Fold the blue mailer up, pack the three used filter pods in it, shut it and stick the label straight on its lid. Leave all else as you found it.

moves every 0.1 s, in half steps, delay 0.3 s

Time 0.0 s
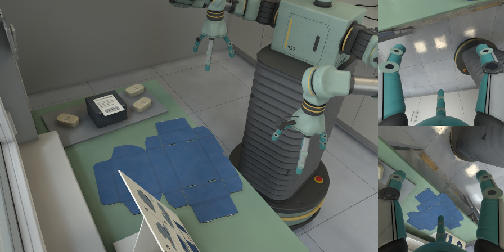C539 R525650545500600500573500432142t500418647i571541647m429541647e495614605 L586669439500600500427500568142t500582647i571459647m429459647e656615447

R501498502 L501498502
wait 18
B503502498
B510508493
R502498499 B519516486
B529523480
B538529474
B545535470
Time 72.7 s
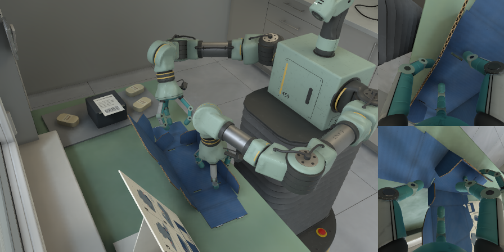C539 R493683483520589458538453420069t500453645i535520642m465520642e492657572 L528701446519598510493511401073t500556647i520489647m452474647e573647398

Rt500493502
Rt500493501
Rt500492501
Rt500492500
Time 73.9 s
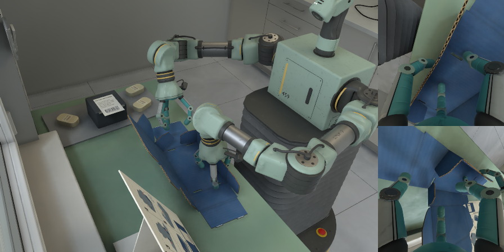C539 R493683483520589458538453420087t500425649i535520642m465520642e492657572 L528701446519598510493511401073t500556647i520489647m452474647e573647398

R461532482501506497500
R477534490
R494532497
R511522503
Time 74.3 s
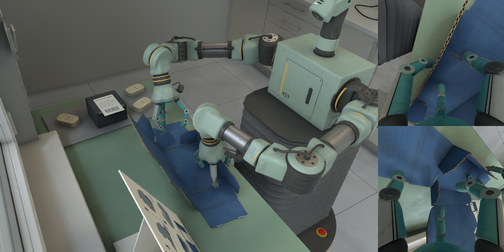C539 R489686482520588458536453420094t500415646i535520642m465520642e492658571 L528701446519598510493511401073t500556647i520489647m452474647e573647398

R520512508
R523508510
R524508512
R524510512
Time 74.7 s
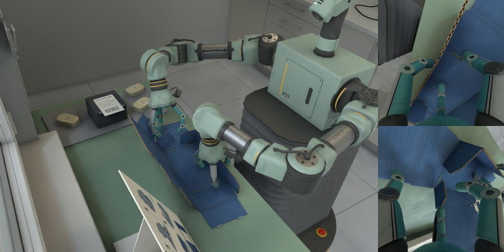C539 R487690481520588457535452419095t500414646i535520642m464521642e493661570 L528701446519598510493511401073t500556647i520489647m452474647e573647398

R526510511
R526512511
R525514509
R523516510
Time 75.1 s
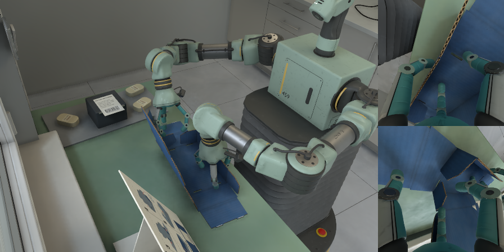C539 R490690483519588456535452420097t500414646i535520642m463523642e493662573 L528701446519598510493511401073t500556647i520489647m452474647e572647398

R523518508503500496500
R517520507502500495500
R511522503499500494500
R505524502496500493500
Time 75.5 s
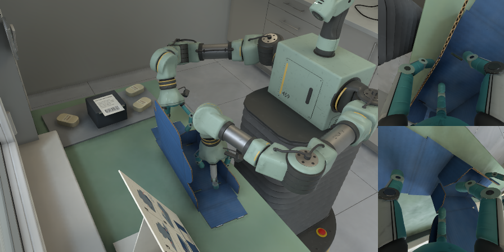C539 R494691484519588456536452420097t500414646i535520642m463525642e494663575 L528701446519598510493511401073t500556647i520489647m452474647e572647398

R503524501496500493500
Rt500499499
Rt500496498 L501522497
R502524499t500498499
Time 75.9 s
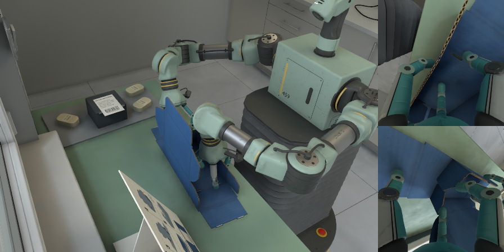C539 R496692485520586454535450421097t500414645i535521642m464525642e495665577 L528701446518598510493511401073t500556647i520489647m452474647e572647398

Rt500501501
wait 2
L501498497t500491500i518490500m508502500
L501474497t500487499m511504499
L501436497t500487498
R503524501 L503400496t500489493i509495500m510506494
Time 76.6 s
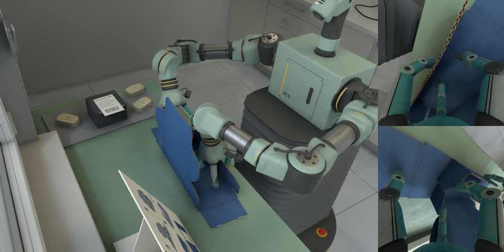C539 R496692485520587454535450421097t500415646i535521642m465526641e495665577 L528701446518598510492511401073t500556647i520488646m451474647e572648398

L513388477502490504500t500489490m510506489
L524398451501482511500t500488489m511506488
L542432408504468520500t500490492m510506491
L554466372506458528500t500494496m504502496
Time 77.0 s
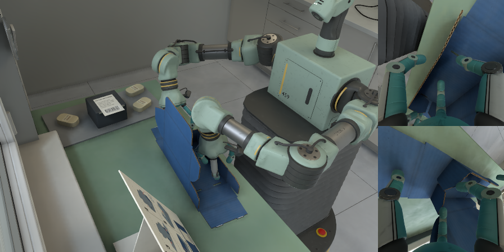C539 R495692485520587454534450420097t500415646i535521642m465526641e495665577 L528692446521597511494512401067t500540642i537479647m464479643e572643398

L555498351509450534500m503502499
L543520346511446530500t500499500m502501500
L510546366512450523500t500498502i493504498m505503497
L476566386512458514500t500497502i477513491m515509491
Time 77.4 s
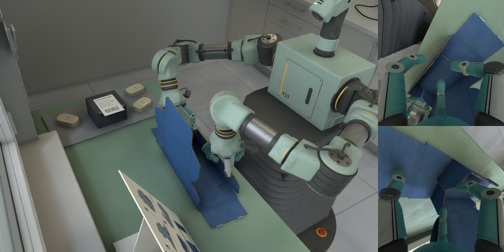C539 R495692485520587455535450420097t500415646i535521642m465526641e495665577 L534682432508599515509515402052t500528633i538478647m474485633e584637388

L449584407513464507500t500506502i495503491m501500500
L437586424512470501500t500504498i496502488
L451566449509480500500t500503498i501500493m493496505
L470538473t500499498i501499495m496498502
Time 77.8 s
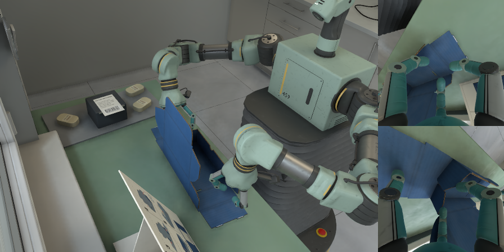C539 R495692485520587454535450420097t500415646i535521642m465526641e495665577 L534688411490597522531524408034t500526634i525485642m483490628e604646377

Lt500498500i498501499
Lt500498500
Lt500497500
L498500501t500498500
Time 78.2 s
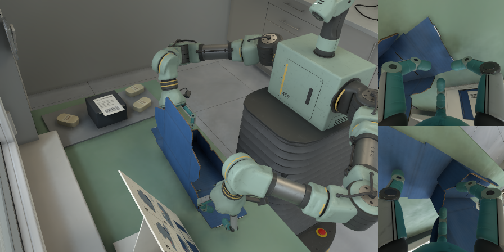C539 R495692485520587454535450420097t500415646i535521642m465526641e495665577 L527698403488596526541529413041t500530633i526485633m477487633e603653378

L493502499
L462512497497498499500
L429522499
L421522521497498499500
L435516548
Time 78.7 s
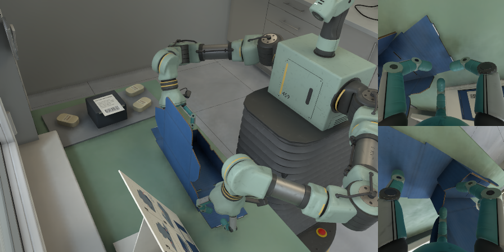C539 R495692485520587454535450420097t500415646i535521642m465526641e495665577 L527699403488596526541528413038t500527633i524486633m477487633e602654378

L474508566
L510504567
L543500561
L563500555
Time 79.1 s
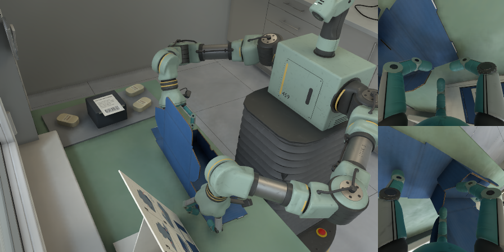C539 R495692485520587454535450420097t500415646i535521642m465526641e495665577 L516702405488596525542527414038t500527633i524486633m477487633e593654383

L561500560
L548500570
L515502580495500496500
L485502583490500494500
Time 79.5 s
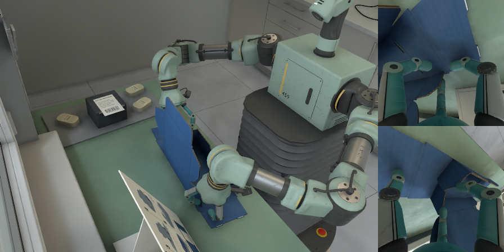C539 R495692485520587454535450420097t500415646i535521642m465526641e495665577 L519702414488596524542527414038t500527633i524486633m477487633e594657382

L460504582484500491500
L451508578478500489500m501498500
Rt500498499 L446512574472502485500
Rt500495498 L455512556472502485500
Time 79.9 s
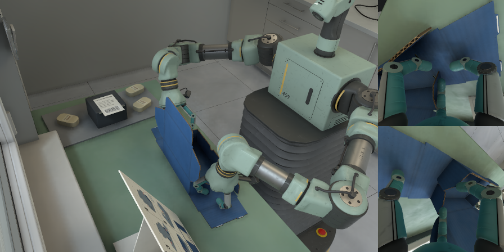C539 R495692485520587454535450420097t500415646i535521641m465526641e495665577 L525703426488597522543525413038t500527633i524486633m477488633e593658383

Rt500493497 L491504505485502492500m498498500
Rt500493497 L533496446502500499500
Rt500490494 L564492394511500503500
L581492367514500504500i501501500m497501501
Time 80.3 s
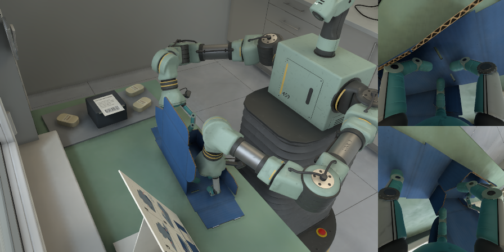C539 R495692485520586454534450421100t500413645i535522641m463526641e495665577 L518704436494599510544512411036t500527633i523486633m479487632e579654392

L596492374509500504500
L609494397506500503500
L619496451m500501500
L619500503
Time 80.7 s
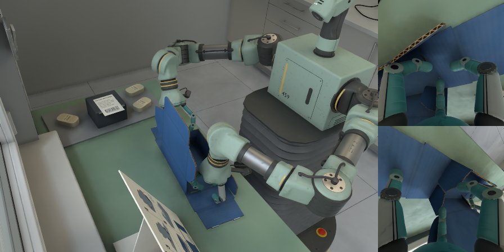C539 R495692485520587454535450421100t500412645i536523641m465525641e495665577 L524703425494599512544514411038t500527633i522485633m477485632e589654385

L580502544
Rt500504502 L528502562
Rt500505503 L480502560
L454502549502502499500
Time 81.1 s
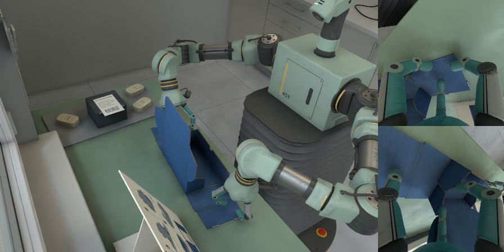C539 R496692484520587454535450421099t500411644i535522641m465524641e495665577 L539703414492599515544517412038t500527633i523487633m476486633e609655376

Rt500502502 L440500518504500500500
Rt500498499 L433498493505500502500
Rt500495497 L425496478509500504500
L422496480512500505500
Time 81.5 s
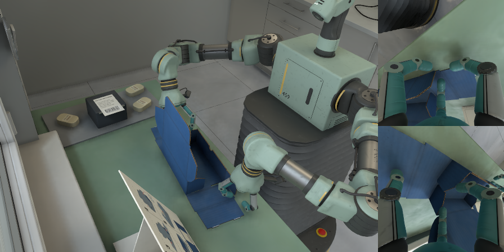C539 R495692485520587454535450421097t500413645i534522641m465526642e495665577 L544703422492599515544517412038t500527633i524487633m476486633e606656377

L428494502513500507500i499499500
L439494530511500508500
L450496556502500504500i498500499
L457500573492500497500i498499499
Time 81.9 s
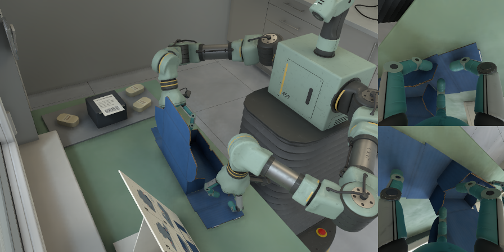C539 R495692485520587454535450420097t500413645i534521641m465525641e495665577 L532703421491598519543521412039t500527633i525487633m476486633e600657379

L464504578482500491500
Rt500503501 L470506579476498488500
Rt500509505 L474510579470498486500
Rt500515507 L484510563473498487500i499496500m500498500
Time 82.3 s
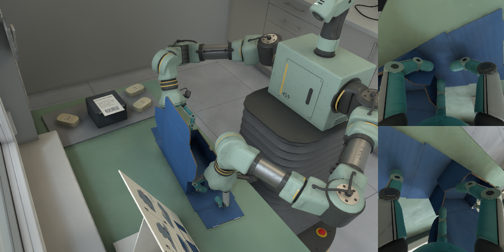C539 R495692485520587454535450421097t500413645i534521641m465525641e495665577 L524703426489597523543525413037t500527633i523488632m476486633e592657384

Rt500518509 L504502498487500493500m500499500
Rt500519509 L528494429504500503500
Rt500520509 L553490373512500505500
L571490347513500507500i501500501e624508418
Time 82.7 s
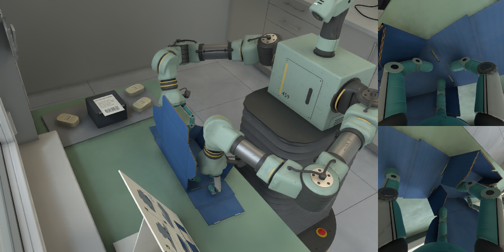C539 R495693485519587454536451421101t500407642i535520642m466526641e495664577 L520704437494599512544513411037t500527633i522487632m477487633e579654392

L582488348506500503500i501502501e629502427
L585490360500500500500e616490441
L565490400i501502500e581484461
L540494443e548490479
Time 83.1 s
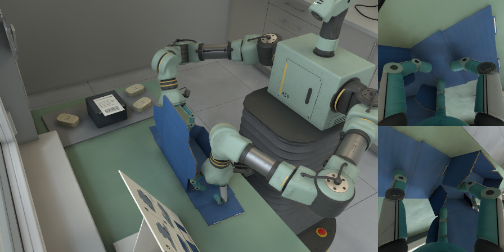C539 R495693486519587455536451420095t500418648i535520642m466527641e495664577 L525703425494599512544514411038t500527633i522484632m477486633e590653384

hold
hold
hold
hold
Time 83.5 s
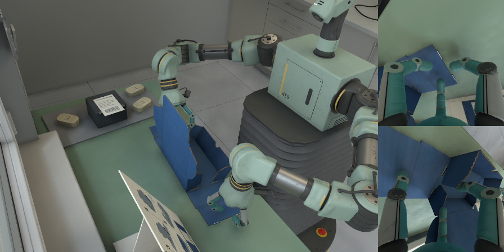C539 R495693486519587455535451420093t500420649i535520642m465526641e495665577 L536702407493599513544514411038t500527633i523487633m477486633e606652376

hold
hold
L500500500
L497500499
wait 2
L500500500
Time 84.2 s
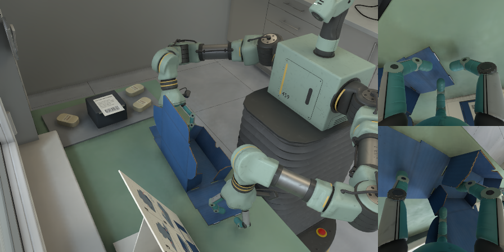C539 R495693486519587455535451420093t500420649i535520642m465526641e495664577 L537702406494599512544514411038t500527633i523487633m477486633e606652376

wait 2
L508462503t500507501i507496503m493496503
L517422511498502501500t500510508i514492513m486492513
L519388540496514500500t500524514i516490512m484491512
L516382573493526499500t500523511i518489509m481490509
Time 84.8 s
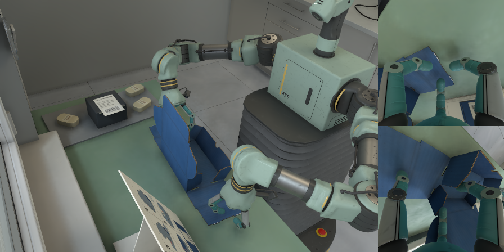C539 R495693486519587455535451420093t500420649i535520642m465526641e495664577 L536702406494599512544514411038t500527633i524487633m477486633e606652376

L500398611492538497500i512493503
L483424638491544496500
L464454655490546494500
L451480664491546491500m499499500
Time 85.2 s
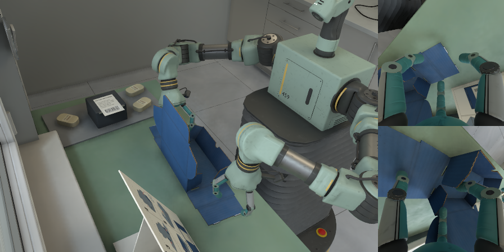C539 R495693486519587455535451420093t500420649i535520642m465526641e495664577 L539687412494599510537512408084t500551646i543475646m457475646e605644376

L443494666491544491500
L442506660493542490500
L452526632495536491500
L465544596498526492500
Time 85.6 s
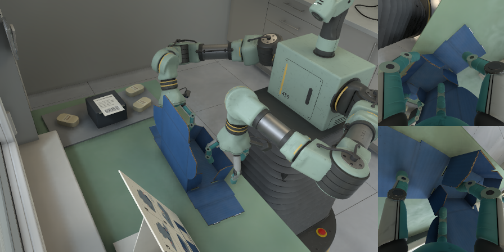C539 R495693486519587455535451420093t500420649i535520642m465526641e495664577 L535679432499600506516506402094t500555646i547473646m453473646e589635385

L480542556
L491526525
hold
L501508502
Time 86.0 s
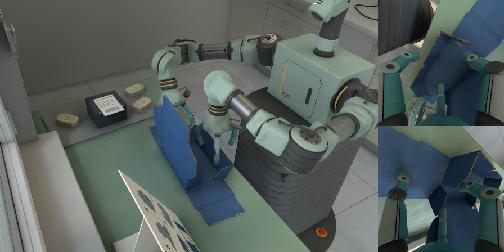C539 R495693486519587455535451420093t500421649i535520642m465527641e495664577 L526683455506600502495502400094t500555646i547473646m453473646e571634401

L500528500502500499500
L499554498503500496500
L495572496503500494500
R509520495 L489574492505500493500
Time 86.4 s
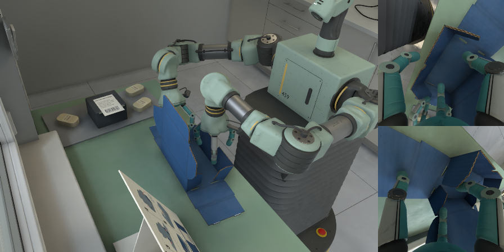C539 R495693486519587455535451420093t500421649i535520642m465526641e495664577 L526686458506600502494503400094t500555646i547473646m453473646e568636404

R507508496 L483564489504500491500
R504492500 L477552487
R498474501496498493500 L481542490502500495500
R489456501498496496500t500485493 L492538493
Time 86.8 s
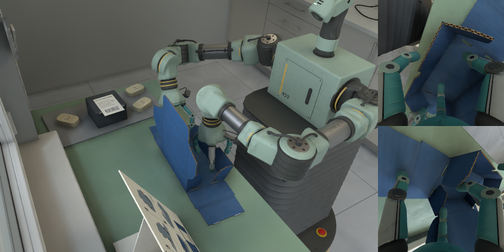C539 R495693486519587455535451420093t500421649i535520642m465526641e495664577 L525696457509599504494505400094t500555646i547473646m453473646e567642404

R474446498502490504500t500485493 L498526496503500496500
R461446496505486509500t500489495 L503522496503500492500
R465464494505486509500 L503522496504500486500t500500501m497501502
L501520497508500485500m496501502
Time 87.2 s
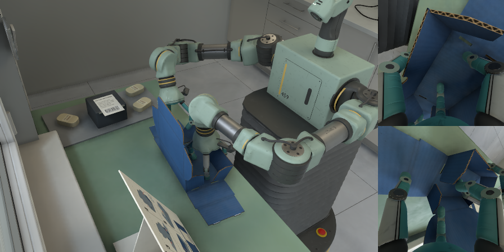C539 R494689486522586454535449422091t500421649i535520642m465520642e495664577 L521702456511599506494506400093t500555646i548473646m455472645e566646405

L501520497507500483500
L501520497507502483500m495502502
Lt500500501m494502502
hold
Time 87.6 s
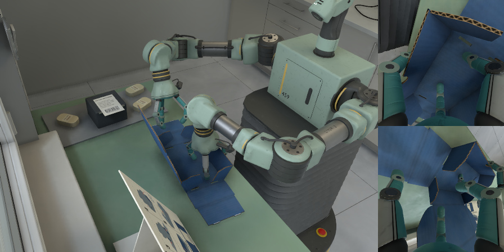C539 R489684485521588457542452423095t500414646i535520642m465520642e493658574 L521701456515599507494508400093t500555646i548473646m455472646e566646405

Lt500500501m493502502
hold
Lt500500501m492502502
hold
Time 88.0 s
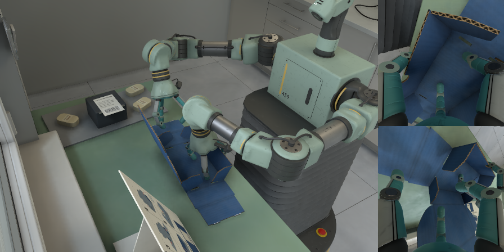C539 R489684485521588457543452423095t500414646i535520642m465520642e493657574 L521701455519598509495510401093t500555646i548473646m455472646e565646407

Li491505500m491502502
Li487507502
hold
Li488507501
Li487507500
Li486508499
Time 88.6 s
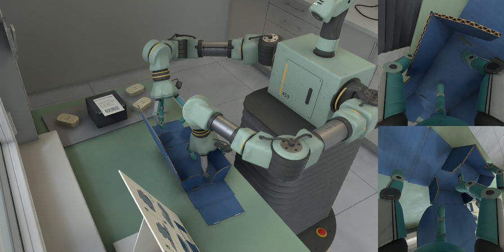C539 R489683485521588457543452423095t500414646i535520642m465520642e493657574 L521701456519598510495511401087t500555647i540477647m455472647e565646406

Li486508498
L504526498i485509497
hold
hold
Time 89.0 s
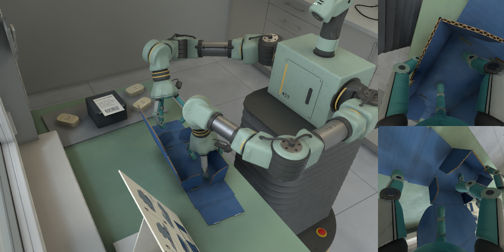C539 R489683485521588457543452423095t500414646i535520642m465520642e493657574 L521701456519598510494511401080t500555647i530482648m455472647e565646406

Li492505497
R496504497502502499500 Li488507495
R490516494504506498500 Li484510493
R486526491505508497500 Li483510493
R487532493504508495500
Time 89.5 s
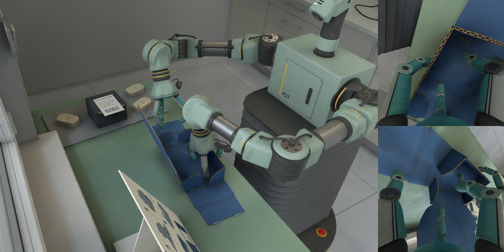C539 R489683485521588457543452423095t500414646i535520642m465520642e493657574 L521701456519598510494511401076t500556647i525486648m454473647e565646406

R494532497503506496500
R502530499 L503526496501498493500
R508524503
R514516504
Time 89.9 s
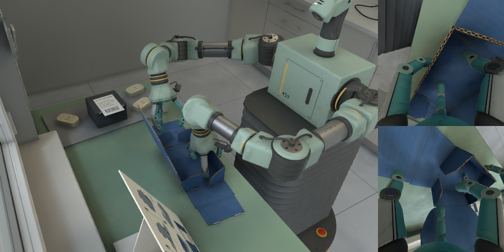C539 R487687485521588458539453421095t500414646i535520642m465520642e493658572 L521701456519598510493511401075t500556647i524486648m454474647e565646406

R517512507
R520512508
R521512509
R523512508
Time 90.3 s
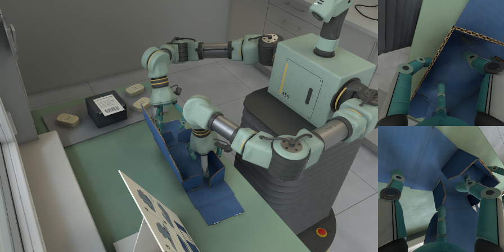C539 R488690485520588457538453420095t500414646i535520642m466522641e493661573 L521701456518598510494511401075t500557647i524487648m454474647e565646406

R523514508
R522514507
R517518507501500497500
R511522503498500496500
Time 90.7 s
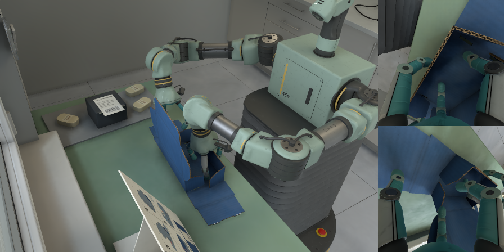C539 R491691486520588457538453421095t500414646i535520642m466523641e494662576 L521701456519598510493511401075t500557647i524487648m454474647e565646406

R505526502494500494500
R504532500494500492500i503499501
R502532499494500492500i505498502
Rt500497498i503498501
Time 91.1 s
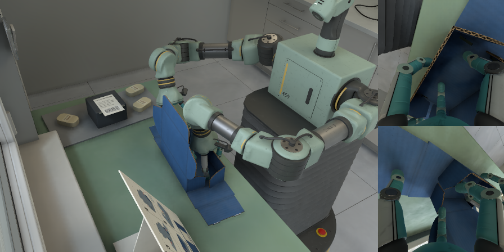C539 R493692487520587455538451421095t500415646i533521640m465524642e495663578 L521701456518598510493511401075t500557647i524487648m454474647e565646406

Rt500493496
Rt500489494
hold
hold
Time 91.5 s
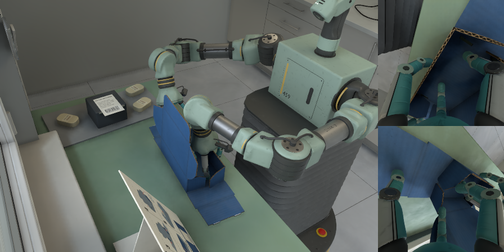C539 R493692488521586454537449422095t500415646i532522641m465524642e495664579 L522701456518598510493511401075t500556647i523487648m453474647e565646407

hold
hold
L500506496t500491500i515491499m507503500
L500482496t500487499m510504498
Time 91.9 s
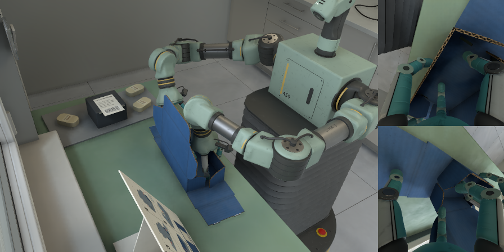C539 R493692487521586454537449422095t500413645i532521640m465523642e495664579 L522701456518598510493511401075t500556647i523487648m453474647e565646407

L504450498498498496500
L510414502496498505500t500489494m510506495
L517388498493498513500t500490490i503499500m511507487
L524388481493492517500t500488488m511507488e532434470
L536416440497482520500t500489491m509506491e559464437
